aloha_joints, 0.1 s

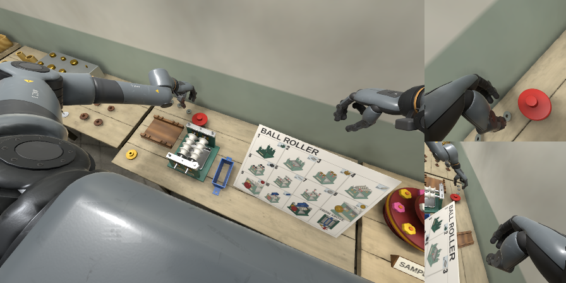R joints 18 64 -14 129 67 -72 10, 521 -215 1148, 1 -1 -100, 78 62 0, 21, tips 17 28 123, 25 66 125, 6 65 125, -13 40 67. L joints 45 70 -81 88 47 -19 43, 613 351 907, 0 1 -100, -97 24 0, 41, tips 17 -18 124, 26 -76 125, 6 -76 125, -13 -40 67. Torso joints 808. Base. Head 22 60. Camera 112 25 1546, 46 18 -87, 37 -93 0
[0.783, 1.222, -1.415, 1.528, 0.828, -0.337, 0.756, 0.43, 0.017, -0.018, 0.124, 0.026, -0.076, 0.125, 0.006, -0.076, 0.125, -0.013, -0.040, 0.067, 0.316, 1.124, -0.249, 2.245, 1.171, -1.250, 0.167, 0.22, 0.017, 0.028, 0.123, 0.025, 0.066, 0.125, 0.006, 0.065, 0.125, -0.013, 0.040, 0.067, 0.808, 0.000, 0.000, 0.000, 0.379, 1.051]

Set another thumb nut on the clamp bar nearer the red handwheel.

[0.679, 1.147, -1.284, 1.467, 0.639, -0.439, 0.969, 0.43, 0.017, -0.019, 0.124, 0.026, -0.076, 0.125, 0.006, -0.076, 0.125, -0.013, -0.040, 0.067, 0.316, 1.125, -0.249, 2.245, 1.171, -1.251, 0.167, 0.22, 0.017, 0.028, 0.123, 0.025, 0.066, 0.125, 0.006, 0.065, 0.125, -0.013, 0.040, 0.066, 0.808, 0.000, 0.000, 0.000, 0.379, 1.050]
